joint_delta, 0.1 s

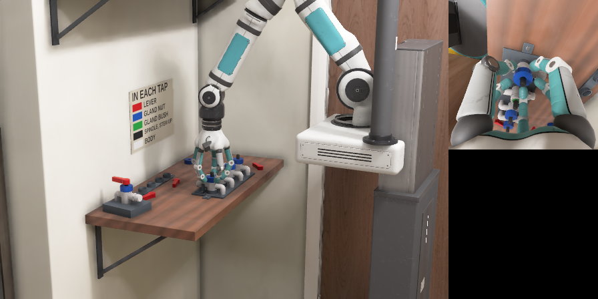R joints -16 28 124 -1 29 51, 474 116 60, 1 -1 -100, 82 -57 1, 45, tips 0 -31 147, 29 -9 147, 19 24 147, -18 25 146, -29 -9 146. Torso joints 705. Base. Camera -485 1873 666, 45 -86 -25, -89 -46 0

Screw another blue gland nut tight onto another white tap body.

R502500499503502496499t500500500i500500500m500499500r500500500l500501500 B500500500
